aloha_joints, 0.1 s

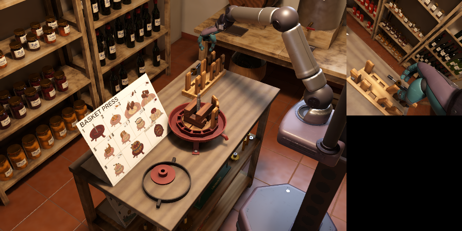R joints 0 36 -26 75 48 46 -56, 678 -102 221, 1 1 -100, 97 22 1, 29, tips 15 25 124, 24 69 125, 7 69 125, -10 40 66, -21 39 59. Torso joints 696. Base. Camera -141 1279 1119, 46 -61 -65, -80 -60 0
[-0.005, 0.633, -0.450, 1.306, 0.838, 0.808, -0.975, 0.31, 0.015, 0.025, 0.124, 0.024, 0.069, 0.125, 0.007, 0.069, 0.125, -0.010, 0.040, 0.066, -0.021, 0.039, 0.059, 0.696, 0.000, 0.000, 0.000]

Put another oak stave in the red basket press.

[0.065, 0.737, -0.466, 1.229, 0.859, 0.763, -0.920, 0.31, 0.015, 0.025, 0.124, 0.024, 0.069, 0.125, 0.007, 0.069, 0.125, -0.010, 0.040, 0.066, -0.021, 0.039, 0.059, 0.696, 0.000, 0.000, 0.000]
